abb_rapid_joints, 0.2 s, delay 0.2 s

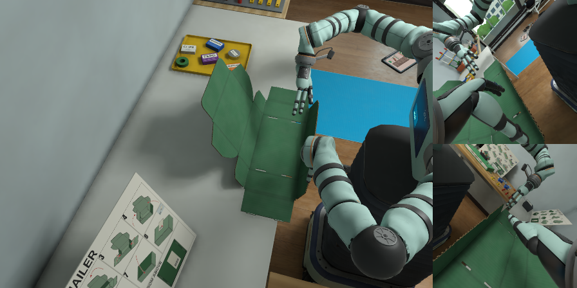R joints 61 61 -42 115 123 -82 -6, 436 -119 935, 0 2 -100, 1 100 2, 23, tips 47 87 62, 22 118 85, 3 128 86. L joints 94 80 -87 133 111 -49 -1, 375 136 923, 0 8 -100, -14 99 8, 81, tips 13 11 103, 17 -89 104, 3 -90 105. Torso joints 201. Base. Camera 485 774 1812, 15 -58 -80, -96 -27 1
T_ROB_R: MoveAbsJ [61.4,61.3,-41.6,115.4,122.7,-82.0,-6.2], vmax, fine, tool0;
T_ROB_R: g_MoveTo 23.4;
T_ROB_R: Set_thumb [46.9,87.1,62.4];
T_ROB_R: Set_index [22.4,117.9,84.8];
T_ROB_R: Set_middle [3.1,128.4,85.9];
T_ROB_L: MoveAbsJ [94.1,79.9,-87.1,133.1,111.4,-48.9,-0.7], vmax, fine, tool0;
T_ROB_L: g_MoveTo 80.6;
T_ROB_L: Set_thumb [12.8,10.7,103.2];
T_ROB_L: Set_index [17.4,-88.8,104.0];
T_ROB_L: Set_middle [3.2,-89.7,105.2];
Set_torso [201.2];
Set_base [0.0,0.0,0.0];

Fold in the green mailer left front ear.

T_ROB_R: MoveAbsJ [61.3,61.3,-41.6,115.3,122.5,-81.9,-6.3], vmax, fine, tool0;
T_ROB_R: g_MoveTo 23.3;
T_ROB_R: Set_thumb [46.6,87.3,62.4];
T_ROB_R: Set_index [22.8,120.2,81.4];
T_ROB_R: Set_middle [3.2,128.5,85.7];
T_ROB_L: MoveAbsJ [91.7,93.6,-87.9,142.2,111.8,-51.1,-2.5], vmax, fine, tool0;
T_ROB_L: g_MoveTo 80.4;
T_ROB_L: Set_thumb [12.6,10.1,103.6];
T_ROB_L: Set_middle [3.2,-89.9,105.2];
